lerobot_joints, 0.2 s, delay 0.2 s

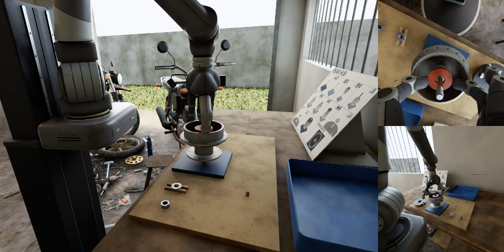R joints 56 6 59 131 -22 53 -107, 430 1 136, 0 0 -100, -18 98 0, 47, tips 0 -38 161, 30 96 176, 0 33 161, -30 95 176. Torso joints 692. Camera 475 -635 361, -13 93 -33, 99 13 -3
{"j1.pos": 56.4, "j2.pos": 6.5, "j3.pos": 58.8, "j4.pos": 131.3, "j5.pos": -21.8, "j6.pos": 53.1, "j7.pos": -106.6, "grip.pos": 31, "thumb_x.pos": 0.0, "thumb_y.pos": -37.7, "thumb_z.pos": 160.8, "index_x.pos": 30.3, "index_y.pos": 95.6, "index_z.pos": 175.7, "middle_x.pos": 0.0, "middle_y.pos": 32.5, "middle_z.pos": 160.5, "ring_x.pos": -30.3, "ring_y.pos": 95.0, "ring_z.pos": 176.3, "t1.pos": 692.2}

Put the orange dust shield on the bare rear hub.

{"j1.pos": 56.6, "j2.pos": 6.2, "j3.pos": 58.9, "j4.pos": 131.2, "j5.pos": -21.3, "j6.pos": 53.4, "j7.pos": -107.2, "grip.pos": 35, "thumb_x.pos": 0.0, "thumb_y.pos": -41.3, "thumb_z.pos": 163.8, "index_x.pos": 30.3, "index_y.pos": 95.3, "index_z.pos": 175.8, "middle_x.pos": 0.0, "middle_y.pos": 35.4, "middle_z.pos": 160.5, "ring_x.pos": -30.3, "ring_y.pos": 94.7, "ring_z.pos": 176.4, "t1.pos": 692.1}
